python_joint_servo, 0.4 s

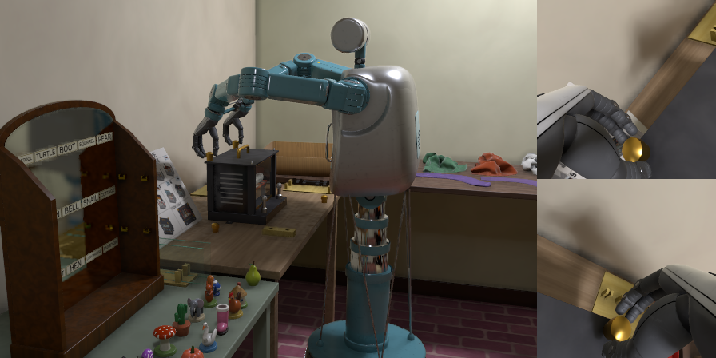R joints 113 23 -118 86 82 -66 84, 575 -140 250, -20 7 -98, 92 -32 -21, 34, tips 15 22 125, 24 71 125, 7 71 125. L joints 107 30 -109 86 81 -60 50, 576 142 250, -21 4 -98, -96 17 21, 34, tips 16 -22 125, 24 -71 125, 6 -71 125. Torso joints 326. Base. Camera -249 2172 644, 28 -94 -22, -96 -28 0
right.servo_j([1.977, 0.409, -2.061, 1.494, 1.427, -1.156, 1.472])
right.gripper.move(0.034)
right.move_thumb(0.015, 0.022, 0.125)
right.move_index(0.024, 0.071, 0.125)
right.move_middle(0.007, 0.071, 0.125)
left.servo_j([1.876, 0.522, -1.908, 1.496, 1.421, -1.051, 0.875])
left.gripper.move(0.034)
left.move_thumb(0.016, -0.022, 0.125)
left.move_index(0.024, -0.071, 0.125)
left.move_middle(0.006, -0.071, 0.125)
torso.move(0.326)
base.move(0.000, 0.000, 0.000)

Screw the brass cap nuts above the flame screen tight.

right.servo_j([1.878, 0.532, -1.928, 1.442, 1.609, -0.935, 0.391])
right.move_middle(0.007, 0.072, 0.125)
left.servo_j([1.904, 0.360, -1.966, 1.415, 1.397, -1.378, 1.788])
left.move_thumb(0.015, -0.022, 0.125)
torso.move(0.328)
